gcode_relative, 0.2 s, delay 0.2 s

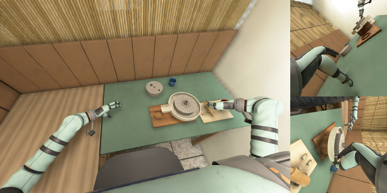R 333 -433 122, 65 0 -76, 9 99 7, 0, tips 13 31 104, 14 49 105, 5 37 54. L 417 108 63, 29 -50 -82, -41 71 -58, 81, tips 13 10 103, 18 -89 104, 3 -89 105. Base. Camera 97 -14 612, 58 -11 -81, -17 -98 1

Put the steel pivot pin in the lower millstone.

T1 G91 G1 X1.1 Y10.7 Z6.1 A4.4 B4.6 C-5.3 S0.0
